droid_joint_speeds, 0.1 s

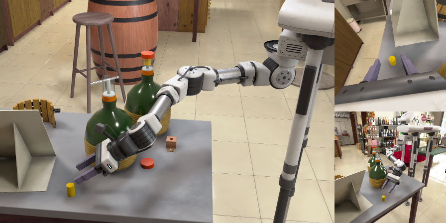R joints -37 91 -97 59 -141 65 79, 662 705 82, 71 45 -55, 54 -84 1, 57. Torso joints 532. Base. Camera 20 1502 819, 37 -81 -47, -91 -42 2

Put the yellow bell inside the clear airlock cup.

[-0.07, -0.07, -0.02, -0.21, -0.03, -0.13, -0.04, 0.58, -0.001, 0.000, 0.000, 0.00]
